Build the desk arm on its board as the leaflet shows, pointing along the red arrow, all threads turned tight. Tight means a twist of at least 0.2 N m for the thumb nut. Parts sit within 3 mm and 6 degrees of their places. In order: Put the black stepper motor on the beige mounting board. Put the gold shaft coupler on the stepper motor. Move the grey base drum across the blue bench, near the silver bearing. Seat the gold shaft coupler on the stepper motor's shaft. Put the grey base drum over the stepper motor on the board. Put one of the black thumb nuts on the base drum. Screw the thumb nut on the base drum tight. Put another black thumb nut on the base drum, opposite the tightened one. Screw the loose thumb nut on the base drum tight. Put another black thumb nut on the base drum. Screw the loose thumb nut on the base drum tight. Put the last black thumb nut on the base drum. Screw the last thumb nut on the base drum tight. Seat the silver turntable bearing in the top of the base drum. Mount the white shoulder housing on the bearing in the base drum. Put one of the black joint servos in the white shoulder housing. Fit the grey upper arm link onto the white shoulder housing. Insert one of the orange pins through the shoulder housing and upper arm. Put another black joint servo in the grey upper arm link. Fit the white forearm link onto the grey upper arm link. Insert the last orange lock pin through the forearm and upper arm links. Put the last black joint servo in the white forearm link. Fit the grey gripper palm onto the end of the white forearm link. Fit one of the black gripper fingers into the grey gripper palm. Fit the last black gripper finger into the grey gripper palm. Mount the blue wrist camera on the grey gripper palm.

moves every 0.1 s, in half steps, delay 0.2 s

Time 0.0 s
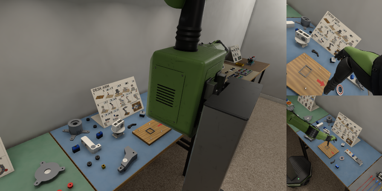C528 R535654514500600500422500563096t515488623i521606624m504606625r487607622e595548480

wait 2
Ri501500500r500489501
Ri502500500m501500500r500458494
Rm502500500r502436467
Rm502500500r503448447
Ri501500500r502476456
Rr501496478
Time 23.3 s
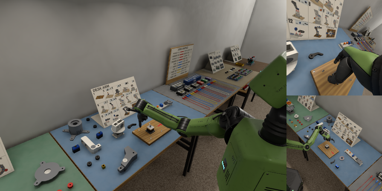C528 R502683497503600497517502598028t515518624i515578625m506544575r490540566e563647443

R470496494504472500500t500503500i500495500
R488500497502490500500t500499501i500500501m500500501r500500501
Rt501511499i501490499m500500499r500500498
Rt500502500i500498500m500500501r500500499
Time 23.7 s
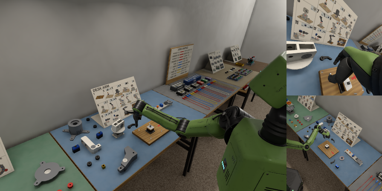C528 R494682496505600501492499600025t515518624i515574625m506544574r490540566e561648441

Rt500508499i500492499m500500499
Rt499497501i499503501m500500501r500500501 B497500507
B493500520
R500498498 B489500535
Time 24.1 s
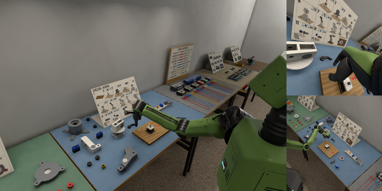C528 R494682496504600501492499600018t515524624i515570625m506544574r490540565e561648441

R500496496 B485499546
B481499556
B477499564
R500500498 B476499568
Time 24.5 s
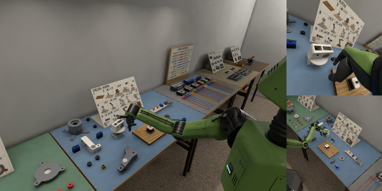C528 R480682481504600501480499598021t515522625i515572626m506544574r490540566e555648436

B476499571
R498500498500498500500 B476499572
B477499569
B480499563
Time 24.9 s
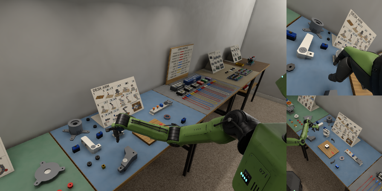C528 R465682456503600502462499593021t515522625i515572626m506544574r490540566e545648425

B483499554
R500500502 B487500543
B491500530
R500500502500502500500 B496500516
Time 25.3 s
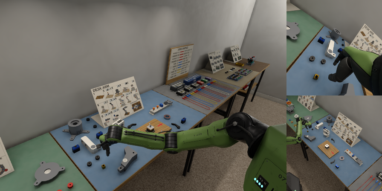C528 R453682426503600503444499583021t515521625i515572626m506544574r490540566e539648413

R500502502
hold
hold
hold
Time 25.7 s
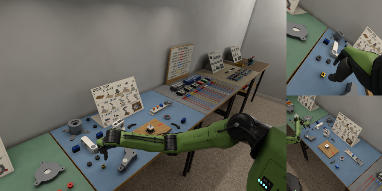C528 R452682421503600503442499581021t515521625i515572626m506544574r490540566e538648409

hold
hold
hold
hold
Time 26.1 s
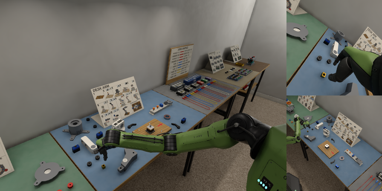C528 R451682421503600503441499581021t515521625i515572626m506544574r490540566e537648409

hold
R500530498500496500500
R500562498498492502500
R502580498498492502500
R502576500498492502500
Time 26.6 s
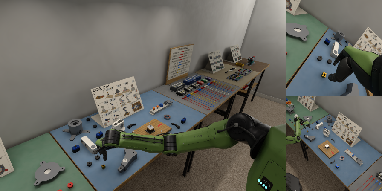C528 R451684420503600503441499580021t515521625i515572626m506544574r490540566e538648409

R502562500498494502500
R502546500498496502500
R500522500
hold
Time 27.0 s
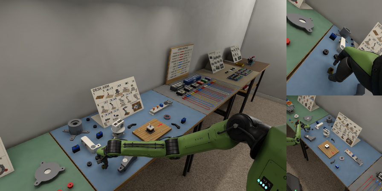C528 R451699420502600502436500577021t515521625i515572626m506544574r490540566e541652407

R500500500500500502500
hold
hold
hold
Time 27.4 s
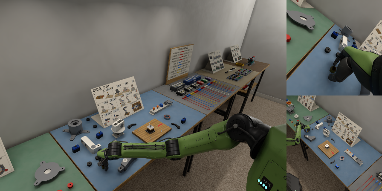C528 R451702420501600501436500577021t515521625i515572626m506544574r490540566e542653407

hold
Rt500500499
hold
R498500500
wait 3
Rt500504501i500493500
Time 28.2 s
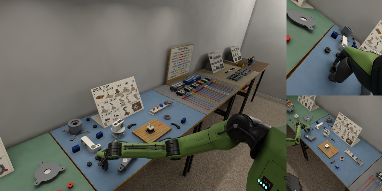C528 R451702420501600501436500577021t515521624i515572626m506544574r490540566e542653407

hold
Rt500504500i500493499
Rt500506500i500492500
Rt500506500i501494500
Ri501495500
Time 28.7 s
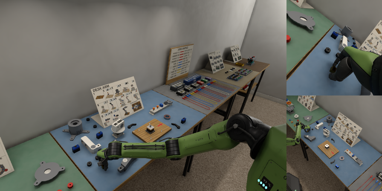C528 R451702420501600501436500577014t515525625i515565625m506544574r490540566e542653407

Rt500505500i501492500
Rt500505500
Rt500502499i500497499
Rt501507498i501493497m500500499r500500499
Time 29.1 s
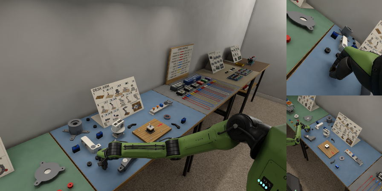C528 R451702420500600501436500577006t515531625i516559627m506544574r490540566e542653407

Rt501512496i502489495m500500497r500500497
Rt501514496i502487495
Rm500500497r500500497
Rt501514496i502486495m500500497r500500497
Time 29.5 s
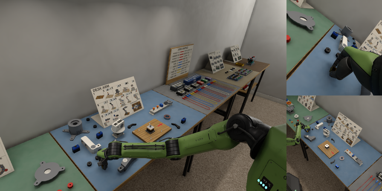C528 R451702420501600501436500577004t515532624i516558626m506544573r490540564e542653407

Rt502514496m500500497
Rm500500497r500500497
hold
R500490502500504500500m500500497r500501497
R502476506500508498500
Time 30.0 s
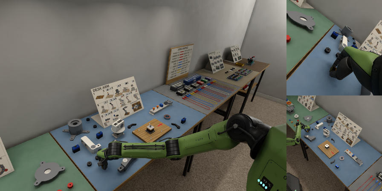C528 R451702420501600501436500577004t515532624i516558626m507544569r490540560e542653407

R505466520500518498500
R512470535498528498500m500500497r500501498
R515474545498536498500
R519476551498540498500
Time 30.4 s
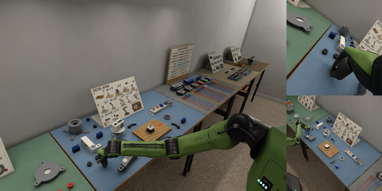C528 R452699422501600501441500580004t515532624i516558626m507544566r490541558e540652408

R521476552498540498500m500501498r500501499
R523476550498540498500
R525474548500540498500
R525472546500540498500
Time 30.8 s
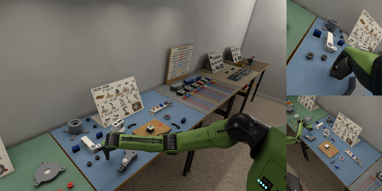C528 R455694432503600498464502593004t515532624i516558626m507544563r490542556e538647411

R527472546500540498500
R527474544502542500500
R531472542502542500500
R531472540502540500500
